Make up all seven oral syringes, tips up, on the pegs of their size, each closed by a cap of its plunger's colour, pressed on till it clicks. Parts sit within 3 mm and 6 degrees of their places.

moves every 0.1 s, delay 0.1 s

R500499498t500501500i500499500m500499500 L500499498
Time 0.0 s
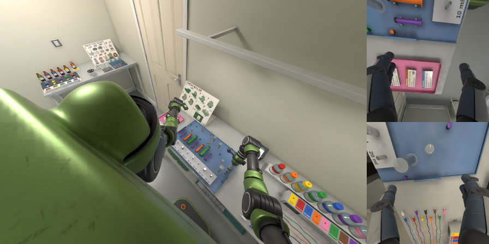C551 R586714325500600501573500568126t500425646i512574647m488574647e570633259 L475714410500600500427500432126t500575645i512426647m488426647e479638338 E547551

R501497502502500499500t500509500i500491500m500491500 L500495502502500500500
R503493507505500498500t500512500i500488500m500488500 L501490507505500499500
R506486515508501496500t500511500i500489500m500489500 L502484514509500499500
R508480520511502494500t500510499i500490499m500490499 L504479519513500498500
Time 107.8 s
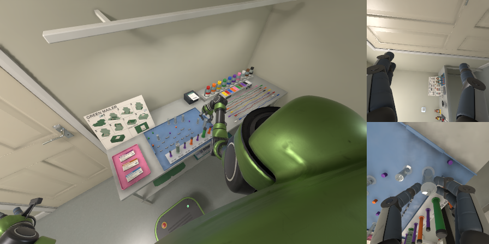C551 R548698415500600500593500464025t500479645i512520647m488521647e549643323 L341627257408500538500600500126t500575645i512426647m488426647e458657208 E467552

Rt500527487i500481492m500479492
R499497499500502500500t500521491i500484494m500483494
R499492499500504500500t500519492
R499482498500505499500i500483494
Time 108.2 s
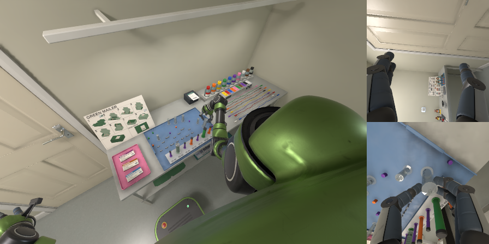C551 R548698415500600500593500464021t500482644i512519646m488520646e549643323 L341627257408500538500600500126t500575645i512426647m488426647e458657208 E467552

R500470498500506499500
R500458496500506499500
R499449495499507499500
R498444491499507498500
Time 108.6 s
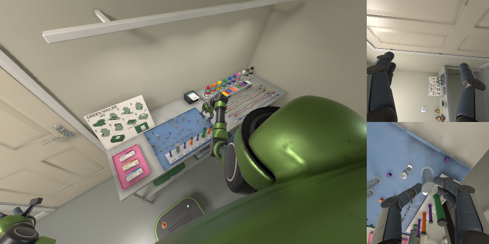C551 R547690414501600500591499458021t500482644i512519646m488520646e549643322 L341627257408500538500600500126t500575645i512426647m488426647e458657208 E467552

R497442487499507498500
R496445480499506498500t500520492i500482493m500481493
R494451471499506499500t500522490i500480492m500479492
R492462460499506499500t500525488i500477490m500477490
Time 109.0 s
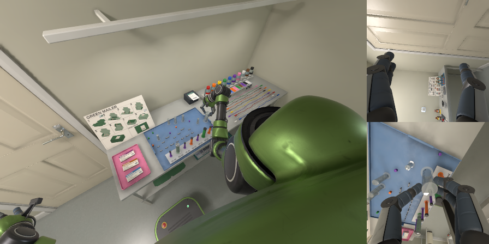C551 R547672411503600499587497451021t500482644i512519646m488520646e548643322 L341627257408500538500600500126t500575645i512426647m488426647e458657208 E467552

R491476451499507499500t500526487i500476490m500476490
R490489447499507499500
R490496448499507499500
R492500459499505499500
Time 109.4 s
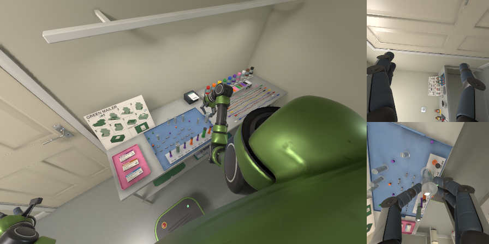C551 R544662397504600498583496445020t500482644i512519646m488520646e546648314 L341627257408500538500600500126t500575645i512426647m488426647e459657208 E467552

R495503475
R498505489
hold
R500503499
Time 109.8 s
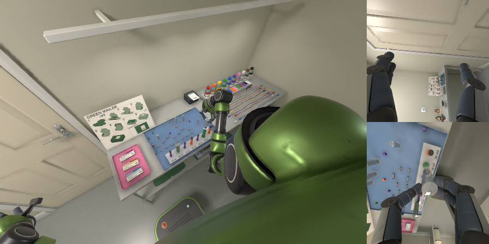C551 R542663387505600497581494441020t500482644i512519646m488520646e545652306 L341627257408500538500600500126t500575645i512426647m488426647e459657208 E467552

hold
R501501498
hold
hold
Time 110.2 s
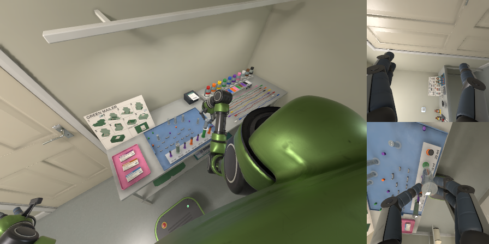C551 R542664387505600497581494441020t500482644i512519646m488520646e545652305 L341627257408500538500600500126t500575645i512426647m488426647e458657208 E467552

hold
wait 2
R500500500
R500501500
R500503500
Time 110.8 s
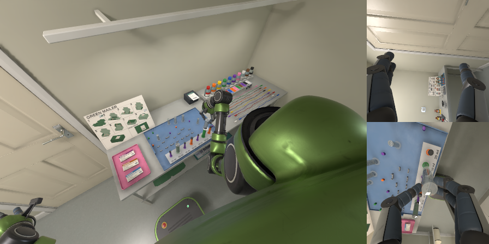C551 R542664387505600497581494441020t500482644i512519646m488520646e545652305 L341627257408500538500600500126t500575645i512426647m488426647e458657208 E467552

R500504499
R500506499
R500508499
R500513499
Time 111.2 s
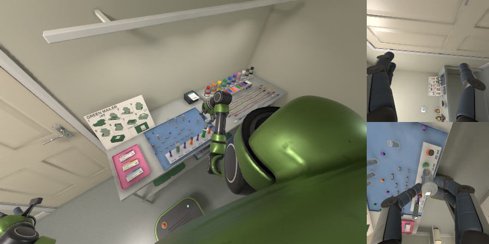C551 R542666387505600497581494441020t500482644i512519646m488520646e545652305 L341627257408500538500600500126t500575645i512426647m488426647e458657208 E467552

R500519499t500525488i500476489
R500527499
R500533499
R500538498
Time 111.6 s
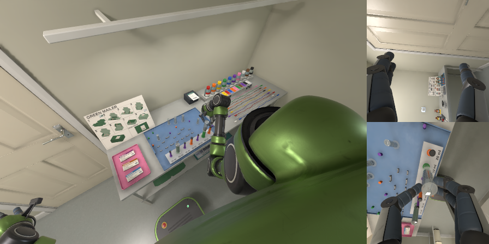C551 R542672387505600497581494441020t500482644i512519646m488520646e544653302 L341627257408500538500600500126t500575645i512426647m488426647e459657208 E467552

R500542498
R501543499
R501542499
R501536499
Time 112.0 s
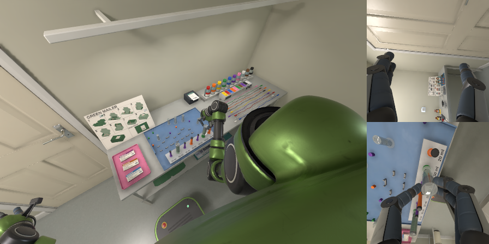C551 R542684388505600497581494441020t500482644i512519646m488520646e544654298 L341627257408500538500600500126t500575645i512426647m488426647e458657209 E467552

R501528498
R500518498
hold
hold
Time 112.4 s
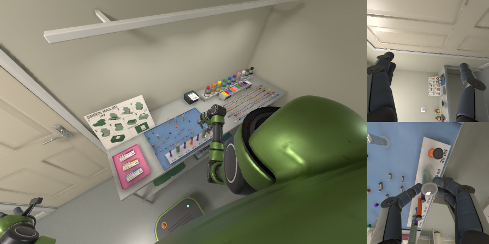C551 R542691388505600497581494441020t500482643i512519645m488520646e544655296 L341627257408500538500600500126t500575645i512426647m488426647e458657209 E467552

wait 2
R501504498499500501500t500513496i500487496m500487496
R501500498t500499500i500499500m500499500
Rt500499500i500501500m500501500
R501500499t500498500i500503500m500503500
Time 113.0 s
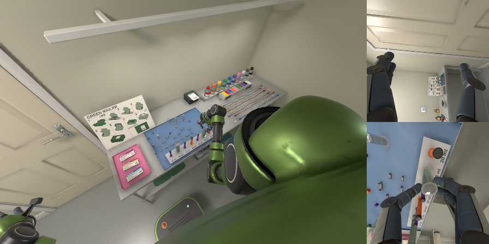C551 R542691388505600497581495441022t500481644i512519646m488520646e544655296 L341627257408500538500600500126t500575645i512426647m488426647e459657209 E467552

R500498499t500498500i500503500m500503500
R500493499t500493500i500507500m500507500
R500483499501499501500t500492501
R498475500501498501500
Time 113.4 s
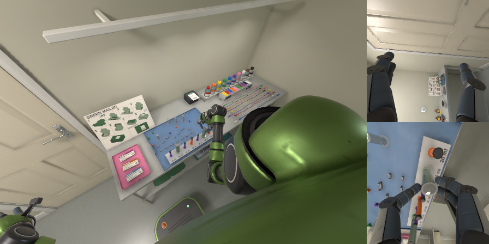C551 R542691387504600497581495441029t500477644i512523646m488524646e543655295 L341627257408500538500600500126t500575645i512426647m488426647e458657208 E467552

R487470507501498501500
R473470516501498501500t500498501i500502501
R458475527
R447483534501498501500
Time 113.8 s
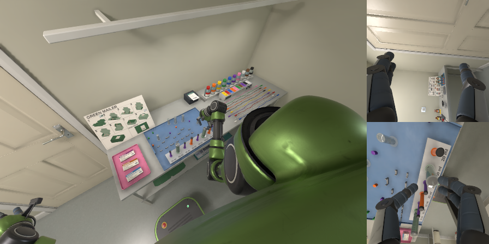C551 R538682389503600498582496443040t500471645i512528646m488529646e543654299 L341627257408500538500600500126t500575645i512426647m488426647e458657208 E467552

R441490537
R438494538501498501500
R438497538
R438499538501498502500
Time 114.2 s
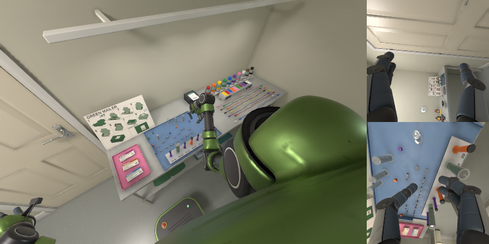C551 R520678401503600498583497444042t500470646i512529647m488529646e538650311 L341627257408500538500600500126t500575645i512426647m488426647e459657208 E467552

R439503537
R439507537
R441515537502499501500
R445523534502498501500
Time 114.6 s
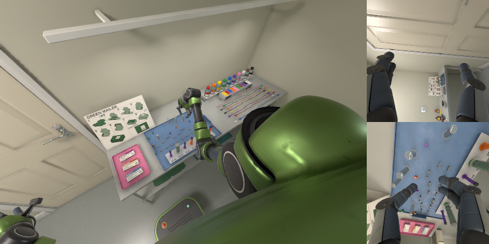C551 R500679414502600498584498446042t500470646i512529647m488529646e531643323 L341627257408500538500600500126t500575645i512426647m488426647e459657208 E467552

R458531526
R472534517502498502500
R486529508
R495520503
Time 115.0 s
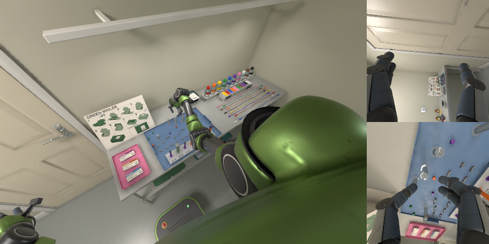C551 R484688424501600499585499447042t500470646i512529647m488529646e524635332 L341627257408500538500600500126t500575645i512426647m488426647e459657208 E467552

R500511500
R501505499
R501502498500500500500
hold
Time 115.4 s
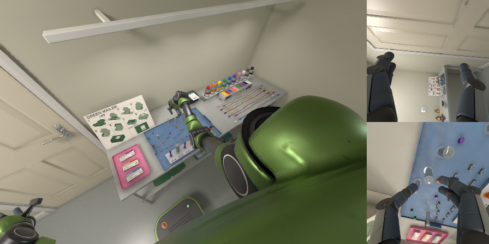C551 R483693425500600500585500448042t500470646i512529647m488529646e523634332 L341627257408500538500600500126t500575645i512426647m488426647e459657208 E467552

hold
hold
R500502499t500504500i500495500m500497501
R500506500t500505500m500496501
R500512500i500495500m500496500
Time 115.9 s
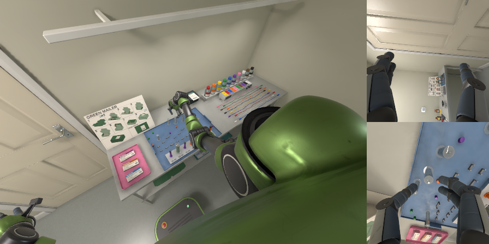C551 R483694425500600500585500448041t500471646i512529647m488528646e523634332 L341627257408500538500600500126t500575645i512426647m488426647e459657208 E467552

R500517500t500510497i500492498m500493498
R500520499t500501500i500499500m500498500
R500519499
R500515499
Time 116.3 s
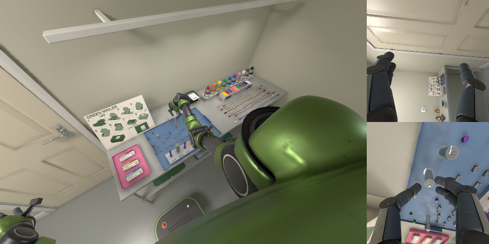C551 R483699425500600500585500448026t500479644i512521646m488522646e523633333 L341627257408500538500600500126t500575645i512426647m488426647e459657208 E467552

R500510499
hold
hold
hold
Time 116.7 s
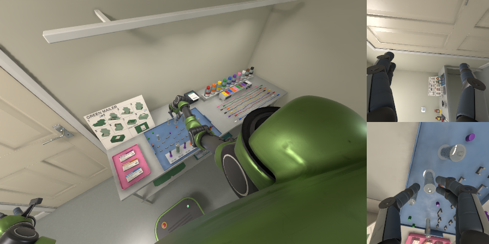C551 R483703425500600500585500448031t500475645i512524647m488524647e522633334 L341627257408500538500600500126t500575645i512426647m488426647e459657208 E467552

hold
Rt500505500i500495500m500494500
hold
Rt500505500i500495500m500494500
Rt500505500i500495500m500494500
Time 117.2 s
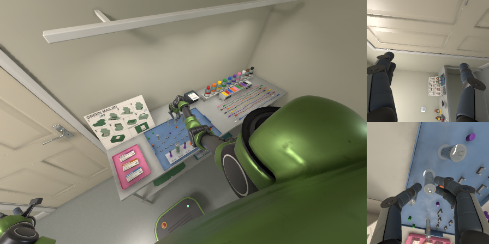C551 R483703425500600500585500448023t500479645i512520647m488519647e522633334 L341627257408500538500600500126t500575645i512426647m488426647e459657208 E467552

Rt500505500i500495500m500494500
Rt500505500i500495500m500494500
Rt500499500i500494500m500499500
Rt500511495i500491497m500490496
